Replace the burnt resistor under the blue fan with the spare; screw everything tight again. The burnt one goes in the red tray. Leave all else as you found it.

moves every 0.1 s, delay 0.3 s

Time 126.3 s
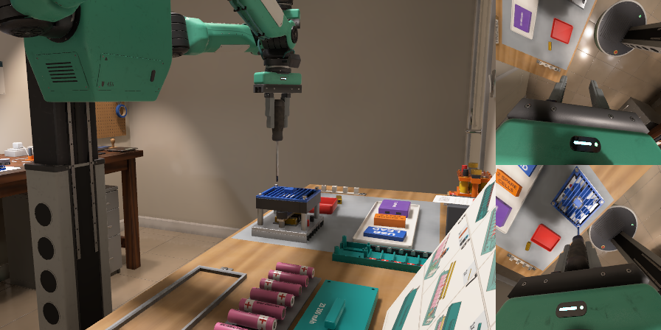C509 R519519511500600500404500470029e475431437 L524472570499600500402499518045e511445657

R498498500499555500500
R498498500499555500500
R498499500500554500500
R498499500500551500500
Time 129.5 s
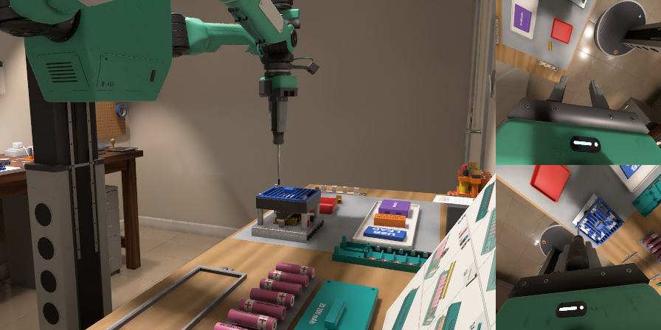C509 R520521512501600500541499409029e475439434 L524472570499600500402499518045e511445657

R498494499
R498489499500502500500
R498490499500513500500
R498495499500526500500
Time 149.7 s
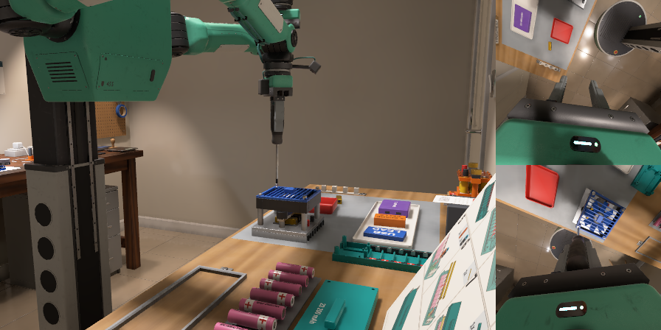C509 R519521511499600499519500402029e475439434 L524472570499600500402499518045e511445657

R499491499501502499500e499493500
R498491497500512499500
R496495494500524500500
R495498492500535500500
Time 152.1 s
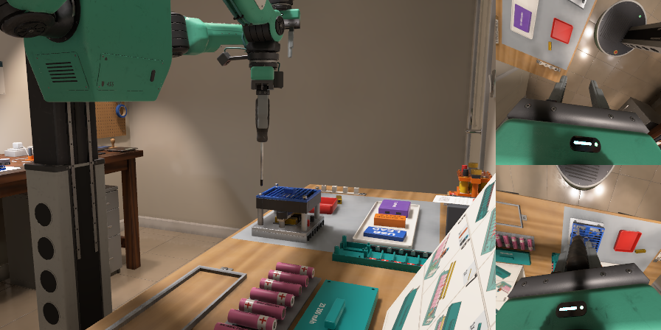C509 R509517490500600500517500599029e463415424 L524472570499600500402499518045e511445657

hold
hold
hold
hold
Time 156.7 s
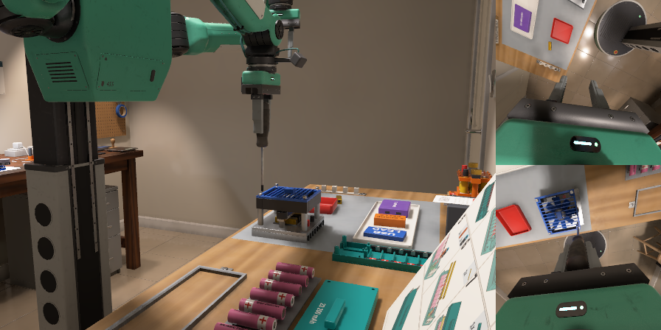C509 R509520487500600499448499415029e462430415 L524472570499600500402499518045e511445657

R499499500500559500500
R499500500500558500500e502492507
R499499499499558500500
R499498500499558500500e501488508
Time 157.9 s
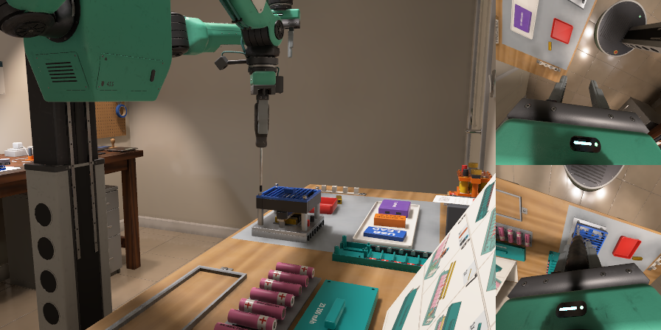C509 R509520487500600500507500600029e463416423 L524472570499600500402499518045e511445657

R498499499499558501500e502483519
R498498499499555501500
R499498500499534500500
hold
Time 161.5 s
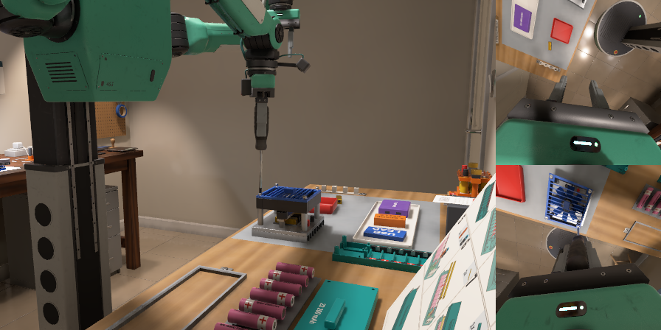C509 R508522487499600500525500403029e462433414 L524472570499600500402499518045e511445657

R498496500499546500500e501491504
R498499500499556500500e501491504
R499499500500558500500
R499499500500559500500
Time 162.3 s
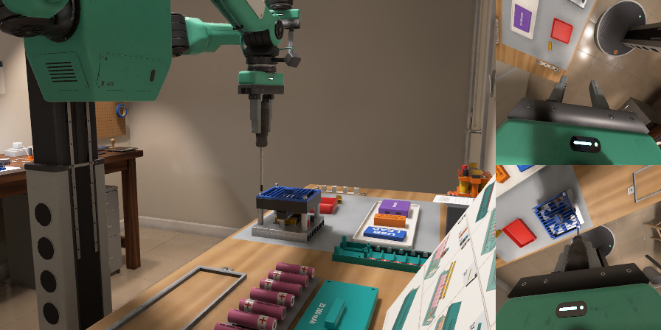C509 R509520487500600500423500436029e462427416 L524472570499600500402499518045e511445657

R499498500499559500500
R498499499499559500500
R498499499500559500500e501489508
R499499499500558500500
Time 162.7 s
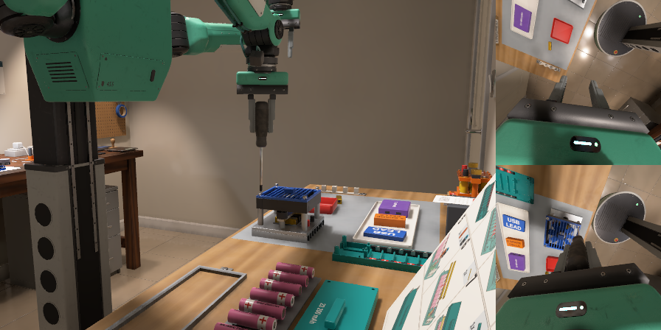C509 R509520487500600500402500520029e462423419 L524472570499600500402499518045e511445657

R498499499499558500500
R498499499499559500500e502487511
R498499500499559500500
R499499499499559500500
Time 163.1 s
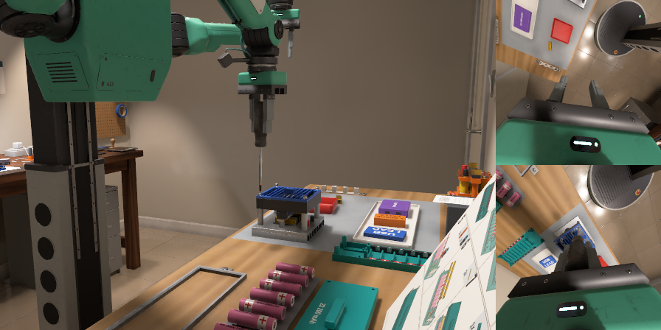C509 R509520487500600500444500583029e462419421 L524472570499600500402499518045e511445657

R498499499500558500500e501485514
R499499499500558500500
R498499499499559500500
R498499499499559501500
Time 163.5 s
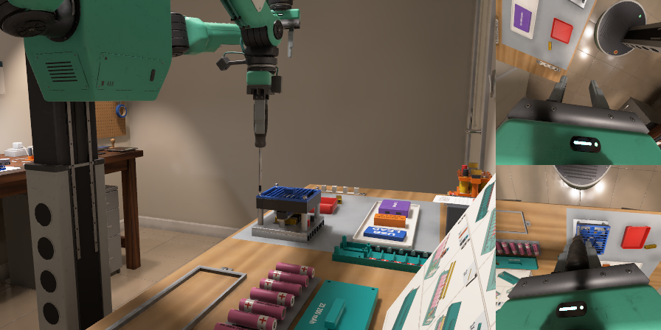C509 R509520487500600500529500596029e463413426 L524472570499600500402499518045e511445657

R498499500499554501500e501494510
R498499500500534500500e501502501
hold
R498499498500502500500
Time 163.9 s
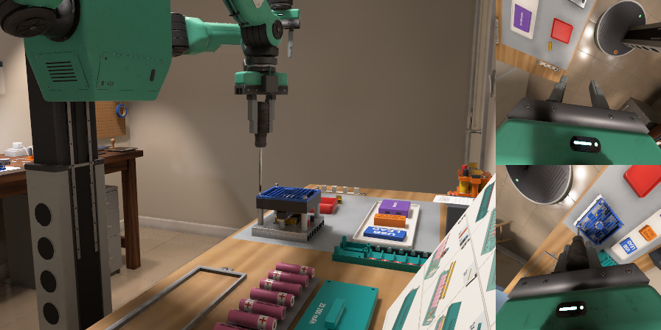C509 R509520487500600500592500539029e463405433 L524472570499600500402499518045e511445657

R499499499
R499499500
R498502500
R498505500500496500500
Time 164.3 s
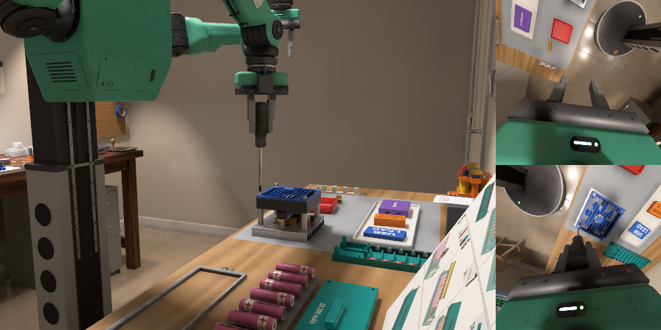C509 R509520487500600500598500520029e462405433 L524472569499600500402499518045e511445657

R499505500500475499500
R499503500501453499500
R499502499501444500500
R499502499502441500500
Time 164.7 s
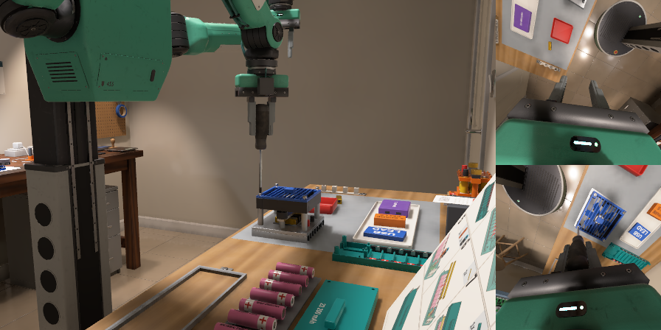C509 R509521487500600499594500535029e463407432 L524472570499600500402499518045e511445657

R499502499501441500500
R498502500501441500500e501517489
R498502500501441500500
R498502499501441500500
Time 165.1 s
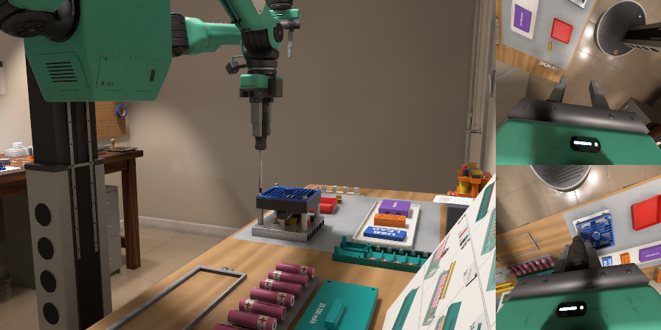C509 R509521487500600500544500590029e463413426 L524472570499600500402499518045e511445657

R498501499501442500500e501516492
R498501499501441500500
R498501499500440500500
R498501499500441500500e501513495
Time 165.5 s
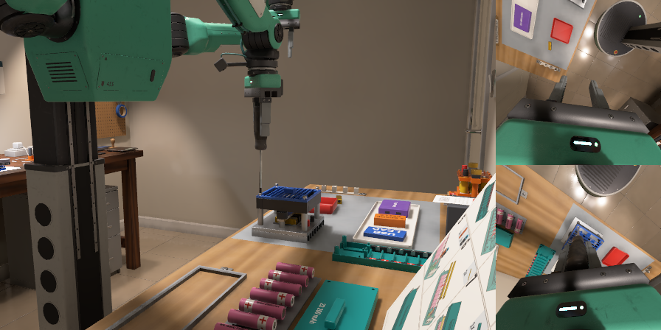C509 R509521488500600500459500591029e463419422 L524472570499600500402499518045e511445657

R498501498501442500500
R498501498501441499500e501511497
R499501498500440499500
R499501499500441499500
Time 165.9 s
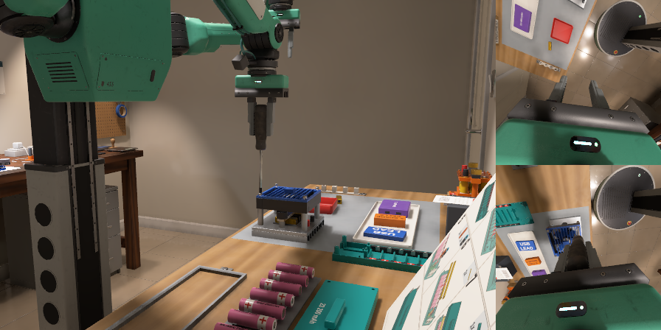C509 R509521488500600500403500526029e463425418 L524472570499600500402499518045e511445657

R499501499500442499500e501511497
R499501498500441499500
R499501498500441499500e501507499
R500501498501441499500
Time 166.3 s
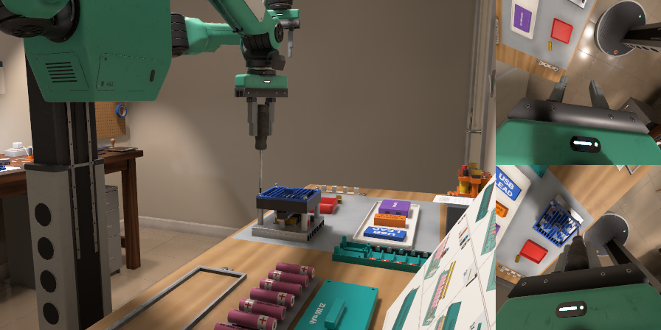C509 R508521488499600500419500441029e462429416 L524472570499600500402500518045e511445657

R500501499500442499500
R500500499500446498500e501504500
R499497499500466498500
R500493499500491499500
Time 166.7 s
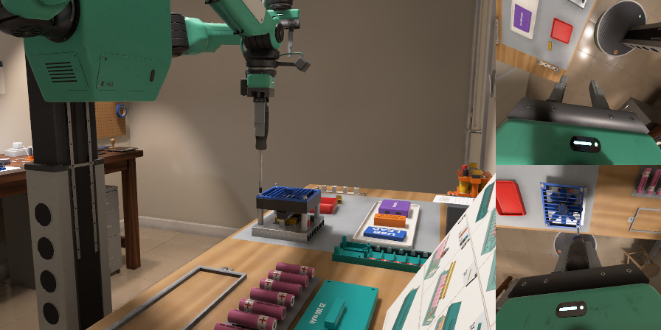C509 R508521487499600500505500400029e462433414 L524472570499600500402499518045e511445657

R500492499500522499500
R498496500500546499500
R498499500499556500500e501494503
R498499500499558501500
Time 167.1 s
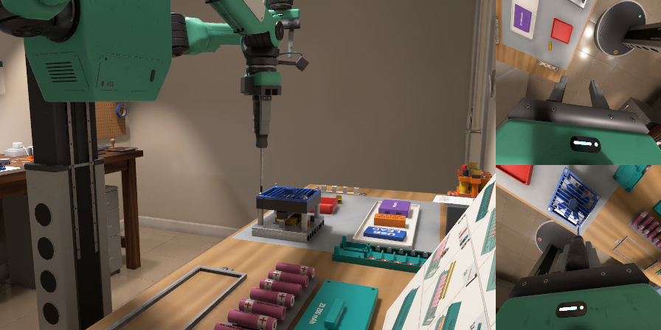C509 R509520487500600500520500402029e462432414 L524472570499600500402499518045e511445657

R499499500500559500500e501493504
R499499500500559500500
R498499500500558500500e501491505
R498499499499558500500
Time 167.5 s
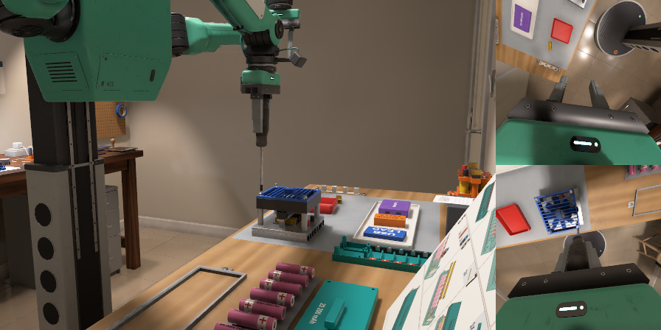C509 R509520487499600500448499415029e462430415 L524472570499600500402499518045e511445657

R499498499499559500500
R499499500500559500500e501491506
R499499500500558500500
R498499499499558500500
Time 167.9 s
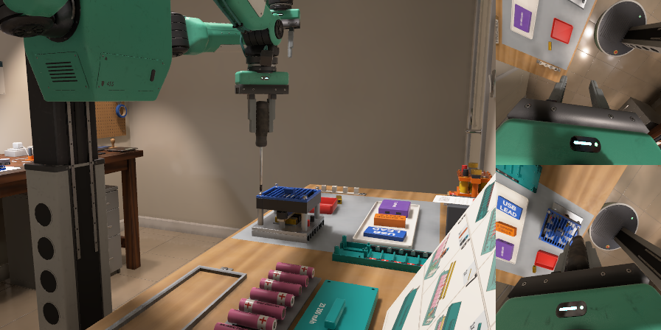C509 R509520487500600500400500498029e462425417 L524472570499600500402499518045e511445657

R498499499499558500500e501488508
R498499499499559500500
R499499500499559500500
R499499500499558500500e501487510
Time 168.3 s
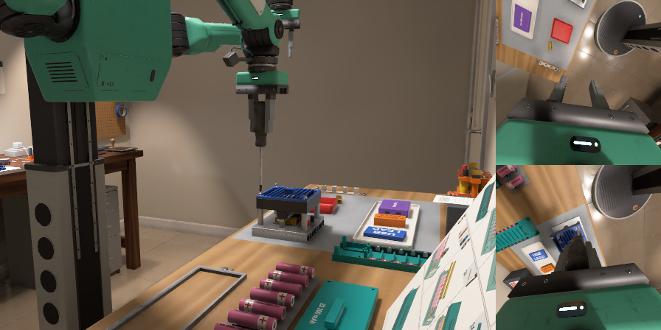C509 R509520487500600500435500576029e462419420 L524472570499600500402499518045e511445657

R498499499500558500500
R498499499500559500500e501485514
R498499499499559500500
R498498499499558500500
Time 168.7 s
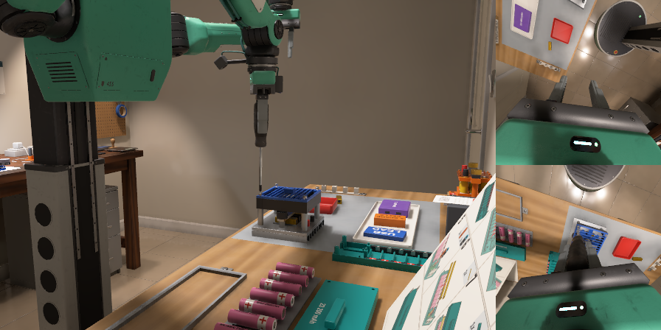C509 R509520487500600500518500598029e462413425 L524472570499600500402499518045e511445657

R498499500499559500500
R498499499499554501500
R499499499500534500500
R499499499500512500500
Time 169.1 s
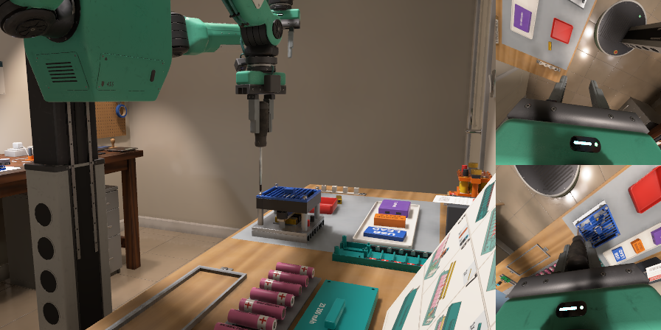C509 R509520487501600500587500549029e462406432 L524472570499600500402499518045e511445657

hold
R498499500500500500500
hold
hold
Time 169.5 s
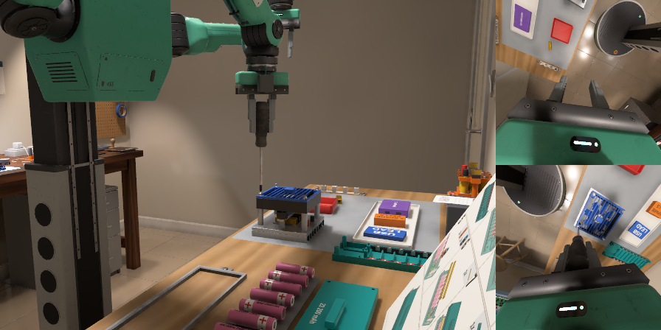C509 R509520487500600500598500520029e462403435 L524472570499600500402499518045e511445657

R498502500
R498505500500496500500
R499505499501476500500
R499503500501454500500e502517485
R499502500502444499500
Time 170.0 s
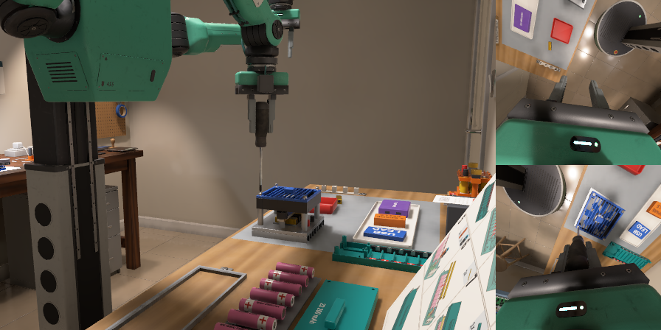C509 R509520487500600500598500521029e463404435 L524472570499600500402499518045e511445657

R498502500502441499500
R498502500502441500500
R499502500501440500500e501519486
R498502500501441500500
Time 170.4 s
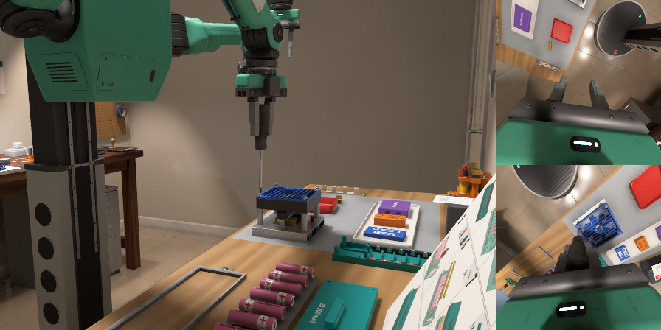C509 R509521487500600499564500577029e463411428 L524472570499600500402499518045e511445657

R498502499501442500500
R498501499501440500500e500517489
R498501499501441500500
R498501499501441500500e501514493
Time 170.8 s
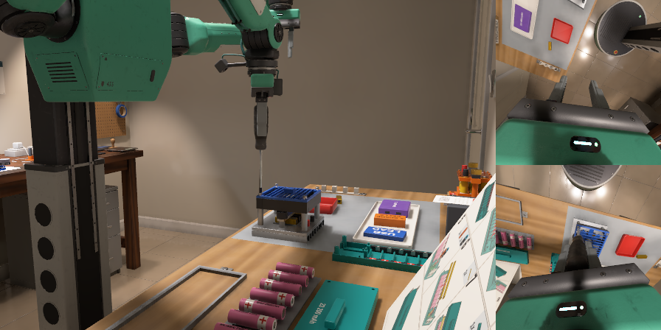C509 R509521488500600499491501600029e463416424 L524472570499600500402499518045e511445657

R498501499501441500500
R498501499501441500500
R499501499501442500500e501512496
R499501499500441499500
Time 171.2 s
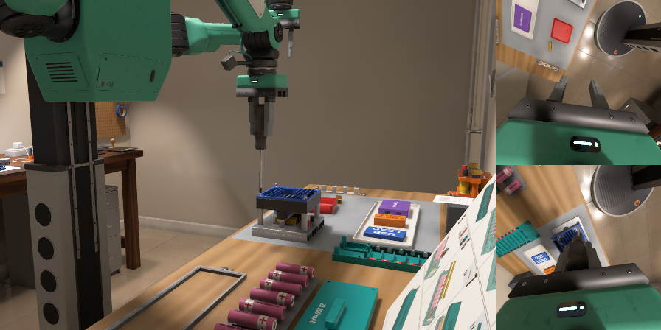C509 R509521488500600500411500546029e463423419 L524472570499600500402499518045e511445657

R498501499500441499500
R499501499501442499500e500512495
R499501498501441499500
R499501499501440499500e500509497
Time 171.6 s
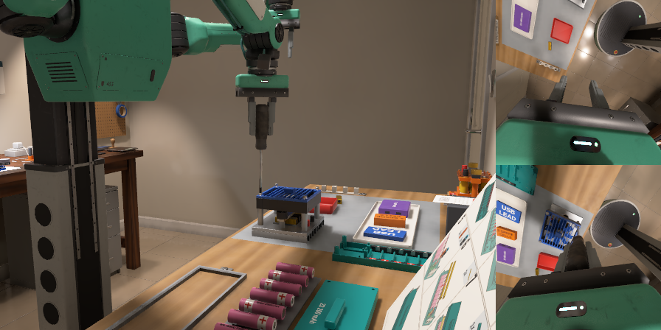C509 R509521488499600500404499471029e463426417 L524472570499600500402499518045e511445657

R499501499501441499500
R500501499501442499500
R500500499501445499500e501507499
R499497499501465499500
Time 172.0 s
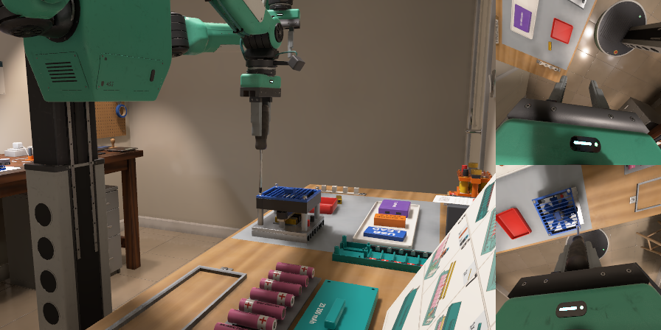C509 R508521487499600500472500404029e462431415 L524472570499600500402499518045e511445657

R499493500500492498500
R499492500500522499500
R498496500500546500500
R498499500499557500500e501492504
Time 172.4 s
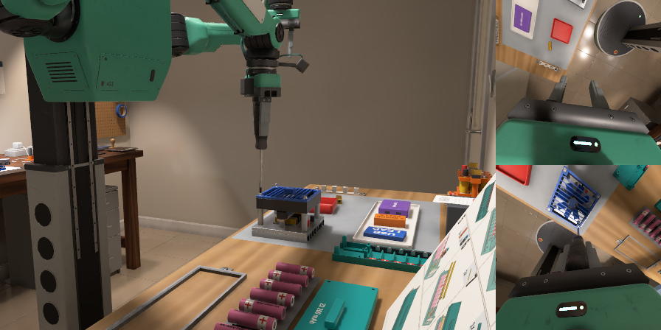C509 R508521487499600500533500406029e462433414 L524472570499600500402499518045e511445657

R498499500499559500500
R499498500500558500500e501491505
R499499499500559500500
R499499499500559500500
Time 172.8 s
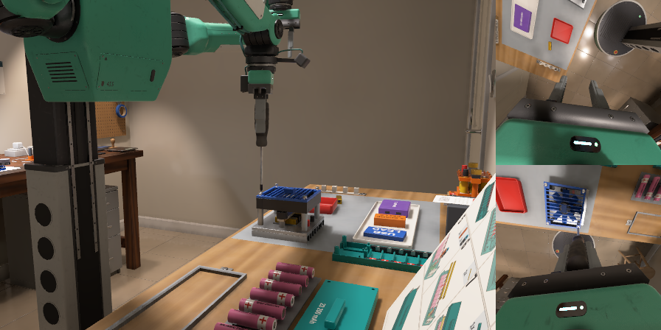C509 R509520487500600500478500403029e462430415 L524472570499600500402499518045e511445657

R498499500500558501500e502493506
R498499499499558501500
R499499499499559500500
R499499500499559500500e501488508
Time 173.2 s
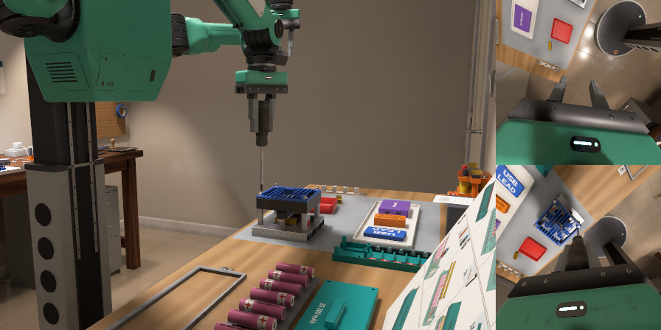C509 R509519488500600500406500465029e462425417 L524472570499600500402499518045e511445657

R498499500499559500500
R499499499499559500500
R498499499499558500500e501488509
R498499499499559500500
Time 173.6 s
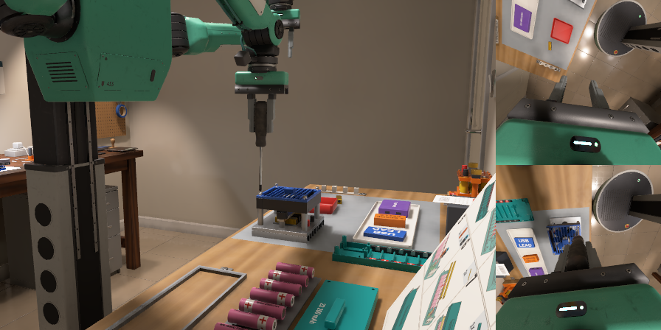C509 R509519487500600500414500551029e462419421 L524472570499600500402499518045e511445657

R498499500499558500500
R498499499499558500500e501485514
R499499499499559500500
R499498500499559500500
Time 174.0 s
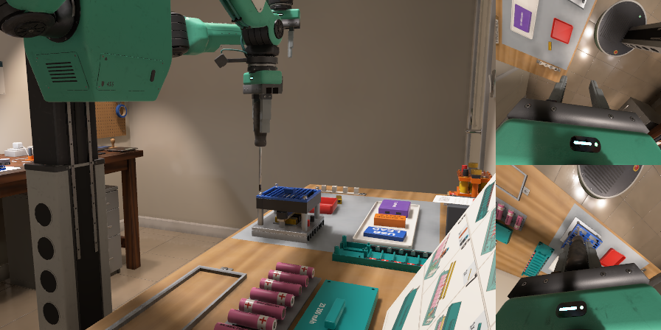C509 R509519487500600500485500599029e462414425 L524472570499600500402499518045e511445657

R498499500499559500500
R498499499499559500500
R498499499499554500500e501493509
R498499499500533500500
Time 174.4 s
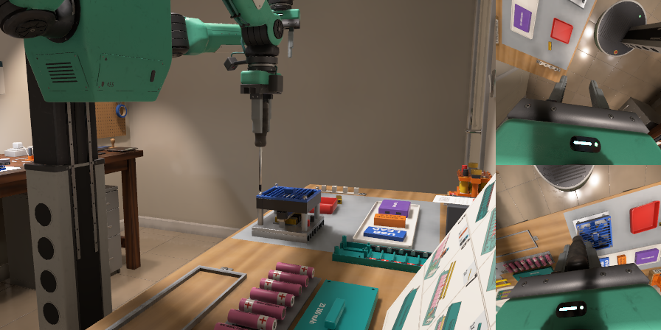C509 R509519487500600500567500574029e462406432 L524472570499600500402499518045e511445657

R498499499500512500500
R499499499
hold
hold
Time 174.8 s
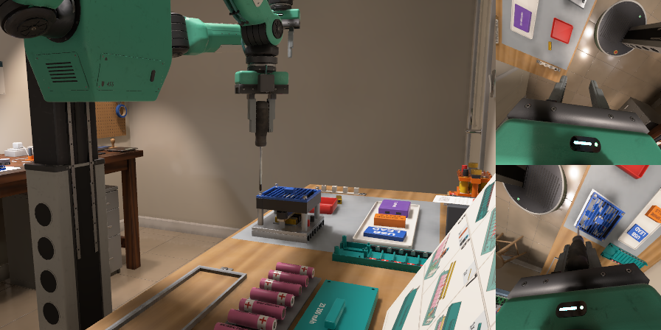C509 R509519487500600500598500521029e462403434 L524472570499600500402499518045e511445657

hold
R498502500
R498505499501496499500
R499505499501476499500
